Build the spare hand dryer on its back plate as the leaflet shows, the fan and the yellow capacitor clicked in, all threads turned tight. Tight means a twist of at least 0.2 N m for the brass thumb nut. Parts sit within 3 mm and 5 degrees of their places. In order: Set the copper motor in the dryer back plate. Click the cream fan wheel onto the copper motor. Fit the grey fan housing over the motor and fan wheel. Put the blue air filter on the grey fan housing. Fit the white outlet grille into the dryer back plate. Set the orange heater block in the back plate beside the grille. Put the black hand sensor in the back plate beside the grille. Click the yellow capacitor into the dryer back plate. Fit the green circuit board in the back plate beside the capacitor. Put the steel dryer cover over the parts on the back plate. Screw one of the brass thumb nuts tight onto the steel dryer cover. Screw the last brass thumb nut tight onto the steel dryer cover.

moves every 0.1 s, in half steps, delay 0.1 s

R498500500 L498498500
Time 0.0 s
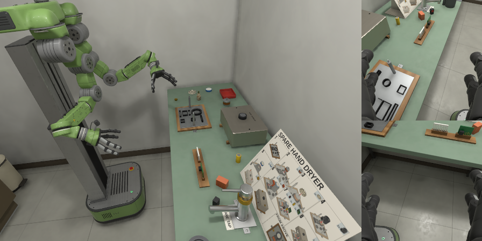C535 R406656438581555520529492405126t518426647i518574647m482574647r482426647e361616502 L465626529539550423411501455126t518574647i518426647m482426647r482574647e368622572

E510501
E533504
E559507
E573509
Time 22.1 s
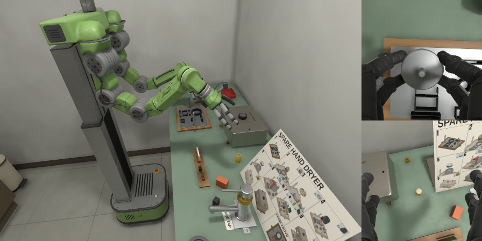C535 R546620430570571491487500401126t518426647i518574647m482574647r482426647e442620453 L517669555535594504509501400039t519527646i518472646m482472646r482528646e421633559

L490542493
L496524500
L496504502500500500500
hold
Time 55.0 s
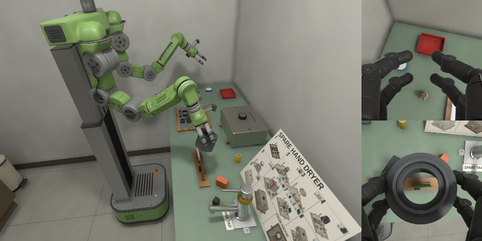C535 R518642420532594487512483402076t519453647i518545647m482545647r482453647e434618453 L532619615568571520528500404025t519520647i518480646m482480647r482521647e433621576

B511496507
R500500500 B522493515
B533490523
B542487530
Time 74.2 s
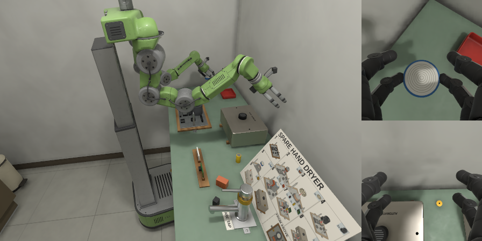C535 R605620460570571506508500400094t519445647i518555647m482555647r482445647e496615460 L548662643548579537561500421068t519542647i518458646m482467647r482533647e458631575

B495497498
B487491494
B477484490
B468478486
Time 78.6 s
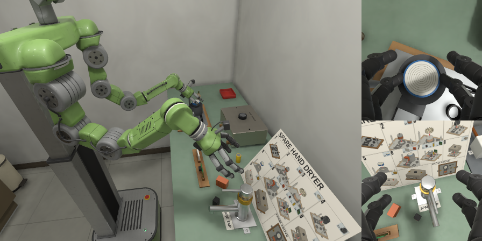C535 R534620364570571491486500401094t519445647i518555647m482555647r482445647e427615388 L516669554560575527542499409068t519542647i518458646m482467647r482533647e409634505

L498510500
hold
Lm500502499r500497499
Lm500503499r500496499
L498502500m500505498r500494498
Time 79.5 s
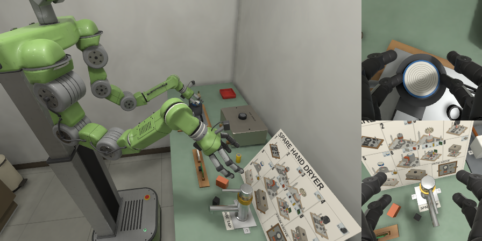C535 R534620364570571491486500401094t519445647i518555647m482555647r482445647e427615388 L516670554560575527542499409068t519542647i518458646m482466647r482534647e409634505

Lm500499500r500502500
Lt500499500i500501500m500499500
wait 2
Lm500499500
L498494500
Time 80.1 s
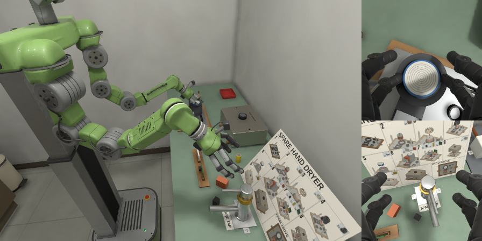C535 R534620364570571491486500401094t519445647i518555647m482555647r482445647e427615388 L516670554560575527542499409067t519541647i518459646m482465647r482536647e409634505

L498486500
L500474500
L498466500m500495500r500506500
L498464500
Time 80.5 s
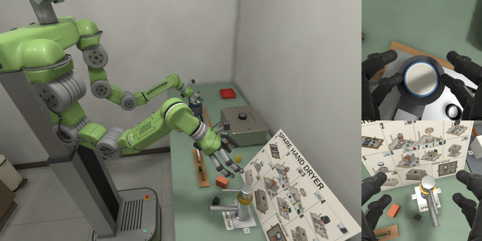C535 R534620364570571491486500401094t519445647i518555647m482555647r482445647e427615388 L516666553560575527542499409067t519541647i518459646m482463647r482537647e409634505

L498468500r500504500
L498480500
L498490500
hold
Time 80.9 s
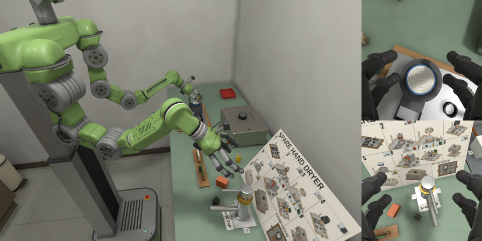C535 R534619364570571491486500401094t519445647i518555647m482555647r482445647e427615388 L516662553560575527542499409067t519541647i518459646m482459647r482541647e410633505

hold
L497486486500502502500t500497500i500503500m500503500r500497500
L496474470502506506500t500492500i500508500m500508500r500492500
L494472445501516516500t500488500i500512500m500512500r500488500
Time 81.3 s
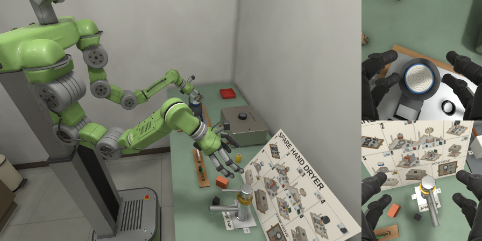C535 R534619364570571491486500401094t519445647i518555647m482555647r482445647e427615388 L516660552560576526541499409064t519539647i518460647m482461647r482539647e410632505

L493478427500524526500t500488500i500512500m500512500r500488500
L492482413499532536500t500488500i500512500m500512500r500488500
L493484407499538542500t500494498i500508498m500508498r500492498
L493482403499546542500t500482494i500525491m500525491r500474491
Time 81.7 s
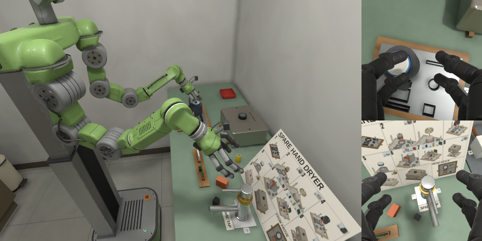C535 R534619364570571491486500401094t519445647i518555647m482555647r482445647e427615388 L514656533544588515519507402032t519523646i518476646m482476646r482524646e417627504

L493484401501552538500t500499500i500502500m500502500r500498500
L491486399504556528500t500490498i500513496m500514496r500486496
L489490397505560520500t500507503i500491504m500490504r500510504
Re502498500 L488496397507564515500e512498475
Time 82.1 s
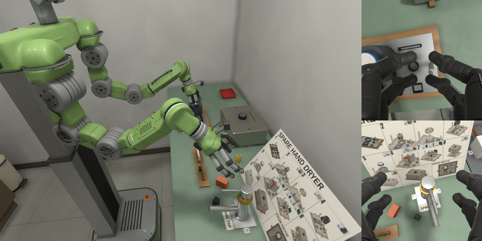C535 R534620364570571491486500401094t519445647i518555647m482555647r482445647e427615388 L513654515529595505483511402011t519514644i518488643m482489643r482511643e422621501

L488498397510564507500
L487502399510564503500
L489506399508564503500
L489512399504564502500
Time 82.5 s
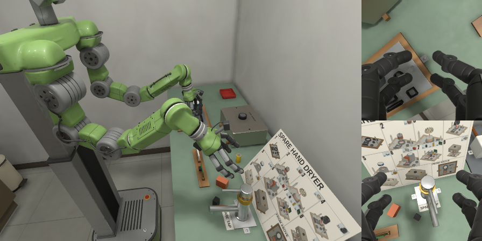C535 R534620364570571491486500401094t519445647i518555647m482555647r482445647e427615388 L510654490525597499436516425027t519522647i518479646m482478646r482521647e423622494

L489514399498562502500
L487516399490562503500
L487520399481560507500
L491520399475556510500
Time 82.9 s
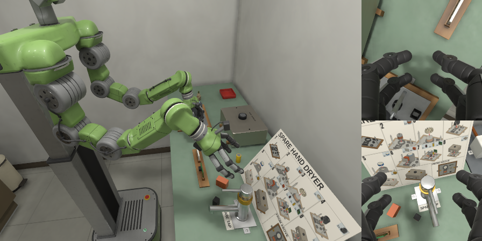C535 R534620364570571491486500401094t519445647i518555647m482555647r482445647e427615388 L508657471521597487412513455028t519522647i518479646m482478646r482521647e423622490

L491522403473550510500
L492528415475542508500
L493536433481530507500
L495540462488518503500
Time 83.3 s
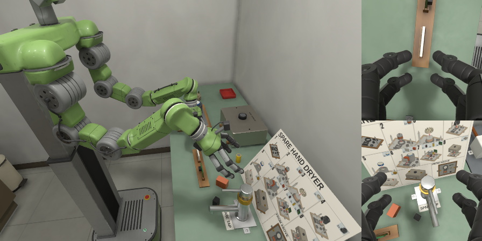C535 R534620364570571491486500401094t519445647i518555647m482555647r482445647e427615388 L507663451506594466401501487028t519522647i518479646m482478646r482521647e428621487

L497540488
L498524500
hold
hold
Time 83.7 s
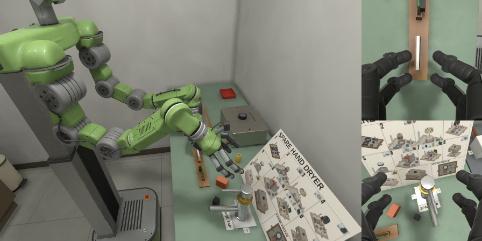C535 R534620364570571491486500401094t519445647i518555647m482555647r482445647e427615388 L506669447503593463400500492028t519522647i518479646m482478646r482521647e429623486

hold
L502508494510500501500
L505518484520500501500
L505520480528500502500
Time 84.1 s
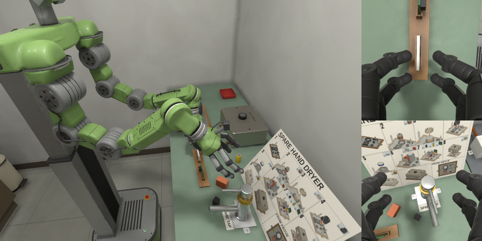C535 R534619364570571491486500401094t519445647i518555647m482555647r482445647e427615388 L507671446502595469400500492028t519522647i518479646m482478646r482521647e431622484

L505520480530500502500
L503518484530500502500
L501518488528500502500
L501520492524500500500
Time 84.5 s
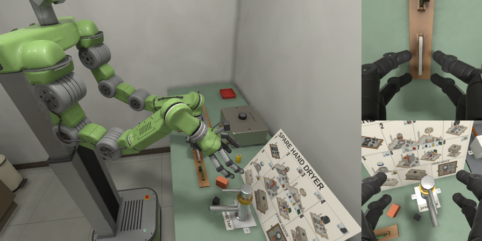C535 R534620364570571491486500401094t519445647i518555647m482555647r482445647e427615388 L508676443500599488400499492028t519522647i518479646m482478646r482521647e435619479

L500524494520500499500
L500528496512500501500
L500530498
L498528500
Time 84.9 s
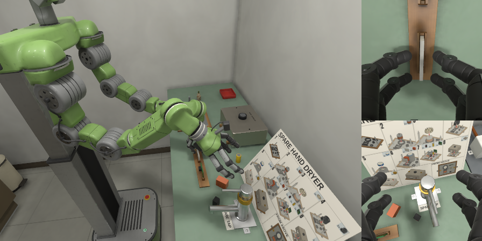C535 R534620364570571491486500401094t519445647i518555647m482555647r482445647e427615388 L509681442499600500400499492028t519522647i518479646m482478646r482521647e438617473

L498522502500500498500
L498516502
L496512502
L496506502
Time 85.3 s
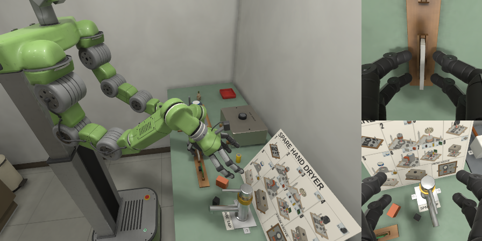C535 R534620364570571491486500401094t519445647i518555647m482555647r482445647e427615388 L509686442500600500400500492028t519522647i518479646m482478646r482521647e438619473

L498502502
hold
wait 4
L498498504
hold
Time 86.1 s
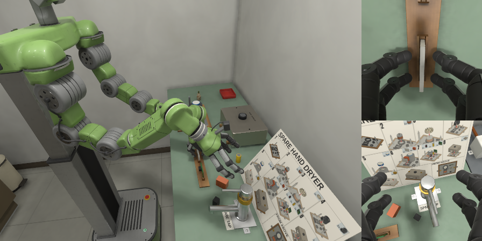C535 R534620364570571491486500401094t519445647i518555647m482555647r482445647e427615388 L509687442500600500400500492028t519522647i518479646m482478646r482521647e438619473

hold
hold
Lt500495500i500504500m500504500r500495500
hold
Lt500495500i500504500m500505500r500495500
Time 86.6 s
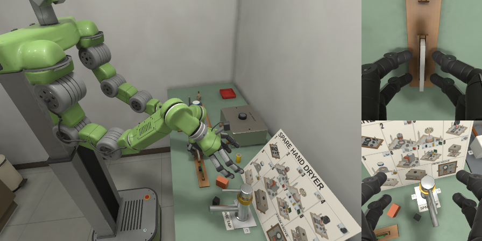C535 R534620364570571491486500401094t519445647i518555647m482555647r482445647e427615388 L509687442500600500400500492023t519519647i518480646m482480646r482519647e438619473

Lt500495500i500504500m500505500r500495500
Lt500495500i500504500m500505500r500495500
Lt500495500i500504500m500505500r500495500
Lt500495500i500504500m500505500r500495500
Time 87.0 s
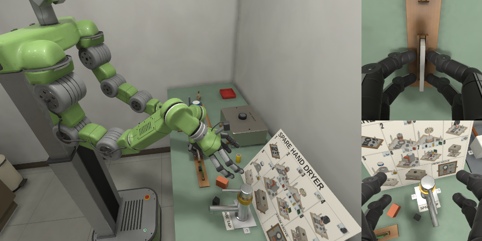C535 R534620364570571491486500401094t519445647i518555647m482555647r482445647e427615388 L509687442500600500400500492012t519513647i518485646m482486646r482513647e438619473

Lt500495500i500504500m500505500r500495500
Lt500495500i500504500m500505500r500495500
Lt499500500i500504500m500501500r500495500
Lt500498499i500501500m500502499r500498499
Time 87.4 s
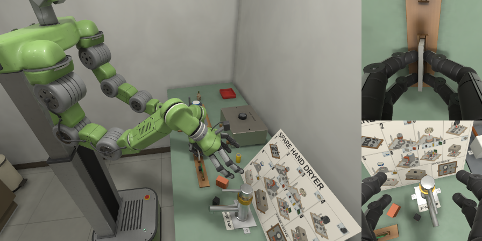C535 R534620364570571491486500401094t519445647i518555647m482555647r482445647e427615388 L509687442500600500400500492004t519508647i518489647m482489647r482509647e438619473

Lt500493497i500508497m500510496r500491496
Lt500488495i500515493m500517493r500484492
Lt500486493i500520490m500521489r500480489
Lm500520490r500481490
Li500518491
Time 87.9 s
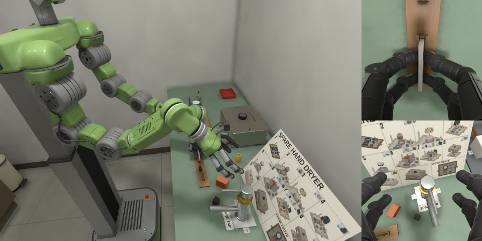C535 R534620364570571491486500401094t519445647i518555647m482555647r482445647e427615388 L509687442500600500400500492001t519507646i518490646m482491646r482507646e438619473

hold
hold
L498476502
L496456504
L493442518
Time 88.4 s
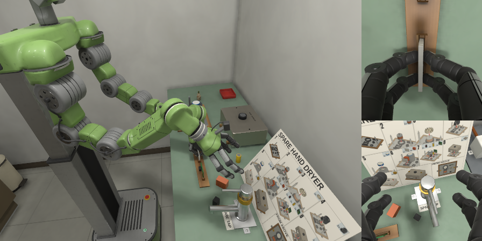C535 R534620364570571491486500401094t519445647i518555647m482555647r482445647e427615388 L509684442500600500400500492000t519507646i518490646m482491646r482507646e437618473

L489438537
L483448571
L477464599
L474472614
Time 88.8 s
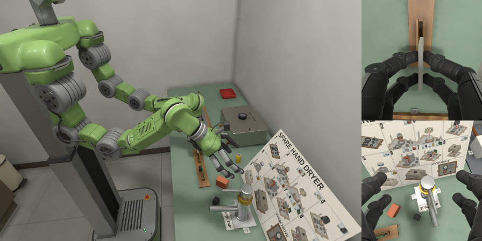C535 R534620364570571491487500401094t519445647i518555647m482555647r482445647e427615388 L507673449501600500400501492000t519507646i518490646m482491646r482507646e434618477

L473472620
L471474620
L471478620502502502500
L471482620
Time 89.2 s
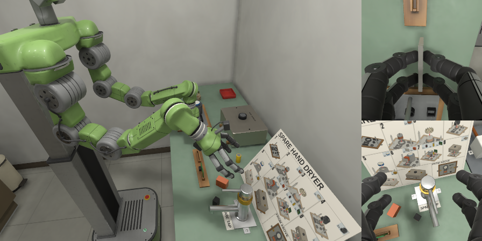C535 R534620364570571491487500401094t519445647i518555647m482555647r482445647e427615388 L502668473501600499400501492000t519507646i518490646m482491646r482507646e426620488

L471486622
L471492622
L471498622
L471502620
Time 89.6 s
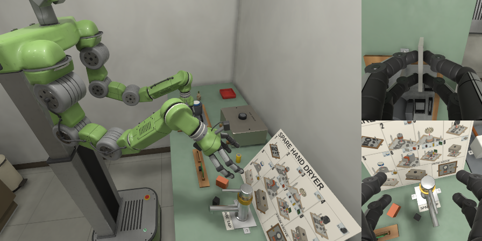C535 R534620364570571491487500401094t519445647i518555647m482555647r482445647e427615388 L495665501500600499400500493000t519507646i518490646m482491646r482507646e420621498

L471506620
L471512620
L471514618
L472516614
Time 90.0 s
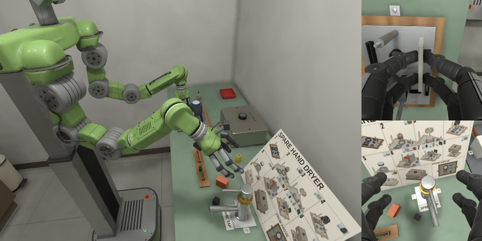C535 R534620364570571491487500401094t519445647i518555647m482555647r482445647e427615388 L490666524500600499400500493000t519507646i518490646m482491646r482507646e418622504

L474516606
L480526585
L483538563
L490544533
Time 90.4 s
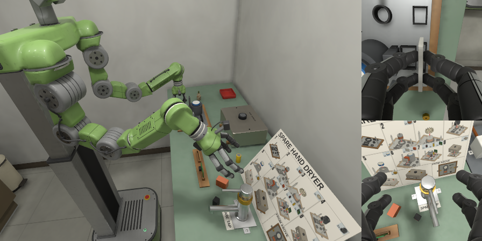C535 R534619364570571491487500401094t519445647i518555647m482555647r482445647e427615388 L485672547500600499400500493000t519507646i518490646m482491646r482507646e418624512

L495540510
L500524498
hold
Li500519490
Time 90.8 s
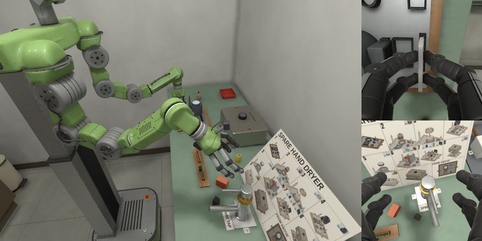C535 R534619364570571491486500401094t519445647i518555647m482555647r482445647e427615388 L484679550500600500400500493000t519507646i518490646m482491646r482507646e418626512

hold
hold
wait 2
L498500498
hold
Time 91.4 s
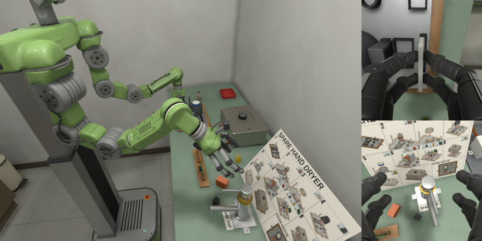C535 R534620364570571491486500401094t519445647i518555647m482555647r482445647e427615388 L484679550500600500400500493000t519507646i518490646m482491646r482507646e418626512

hold
hold
L496500500498502498500
L494502502
L494504504498500498500
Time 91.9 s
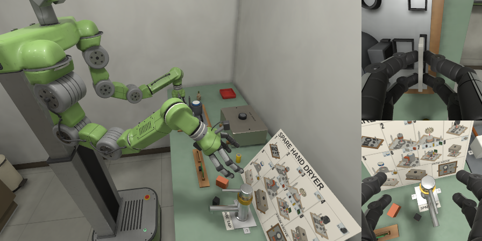C535 R534620364570571491486500401094t519445647i518555647m482555647r482445647e427615388 L484679550500600500400500493000t519507646i518490646m482491646r482507646e417627512

L496502504498500498500
L496504502
L496508500
L496510500
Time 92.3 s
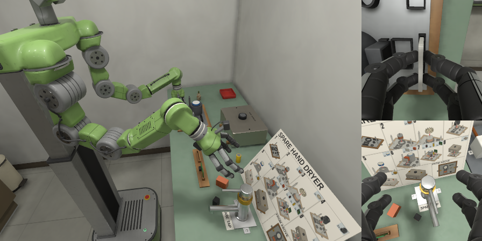C535 R534619364570571491486500401094t519445647i518555647m482555647r482445647e427615388 L484680550502600499400502493000t519507646i518490646m482491646r482507646e417627512

L498510500
L498510500
L498510500
L498512498
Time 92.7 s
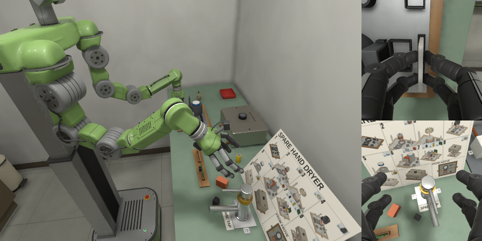C535 R534619364570571491486500401094t519445647i518555647m482555647r482445647e427615388 L484682550502600499400501493000t519507646i518490646m482491646r482507646e416628512

L498510498
L498508498
L498506500
hold
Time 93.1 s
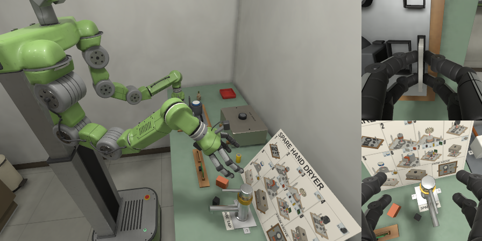C535 R534619364570571491486500401094t519445647i518555647m482555647r482445647e427615388 L483685550502600499400501493000t519507646i518490646m482491646r482507646e416629512

hold
Lt500491495i500514493m500515493r500486493
Lt500497499i500505498m500505498r500495498
Lt500501500i500499500m500499500r500501500
Lt500501500i500499500m500499500r500501500
Lt500501500i500498500m500498500r500501500
Lt500502500i500498500m500498500r500502500
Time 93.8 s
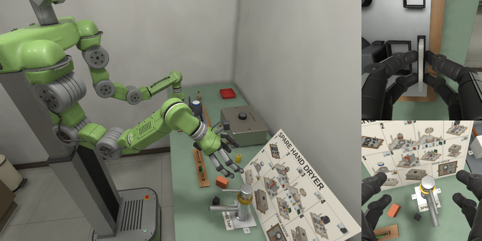C535 R534620364570571491486500401094t519445647i518555647m482555647r482445647e427615388 L483685550502600499400501493005t519509647i518488646m482489647r482509647e416629512

Lt500506500i500494500m500495500r500507500
Lt500508500i500493500m500493500r500508500
Li500495500m500495500
Li500499500
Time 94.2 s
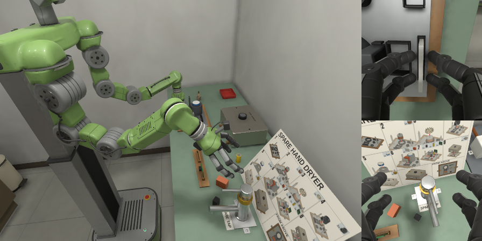C535 R534620364570571491486500401094t519445647i518555647m482555647r482445647e427615388 L484685550502600499400501493018t519516647i518483646m482484647r482515647e416629512

Lr500502500
Lt500501500
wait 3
L498492500
L498482500i500499500
L498470500
